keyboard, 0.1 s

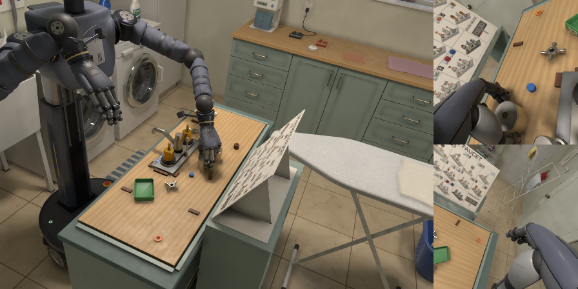R -250 516 827, 0 100 0, 83 0 -55, 96, tips 15 -12 123, 21 106 124, 4 106 125, -13 107 122, -28 104 102. L 58 868 1099, 0 100 0, -35 0 94, 61, tips 15 -9 125, 24 -84 126, 7 -85 126, -10 -40 61, -22 -40 54. Base. Camera 1774, 7 58 81, 99 -12 0

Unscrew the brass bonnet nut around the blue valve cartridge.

L> d1 r11 s1 little 0 1 1
